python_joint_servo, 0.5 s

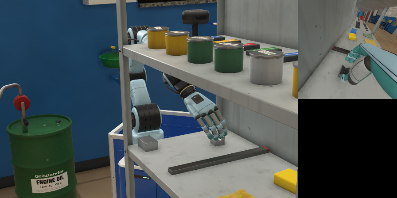R joints -40 -48 70 85 36 32 -18, 581 416 55, -16 35 -92, 75 65 12, 54, tips 17 20 148, 25 92 149, 5 93 149, -15 94 145, -33 97 130. Camera 2087 747 625, -89 -35 -28, -36 93 -3
arm.servo_j([-0.702, -0.832, 1.219, 1.487, 0.623, 0.559, -0.320])
arm.gripper.move(0.054)
arm.move_thumb(0.017, 0.020, 0.148)
arm.move_index(0.025, 0.092, 0.149)
arm.move_middle(0.005, 0.093, 0.149)
arm.move_ring(-0.015, 0.094, 0.145)
arm.move_little(-0.033, 0.097, 0.130)

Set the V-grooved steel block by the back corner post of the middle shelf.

arm.servo_j([-0.706, -0.852, 1.247, 1.511, 0.644, 0.525, -0.337])
arm.gripper.move(0.050)
arm.move_thumb(0.018, 0.027, 0.147)
arm.move_index(0.025, 0.089, 0.149)
arm.move_middle(0.005, 0.092, 0.149)
arm.move_ring(-0.015, 0.089, 0.145)
arm.move_little(-0.033, 0.092, 0.130)
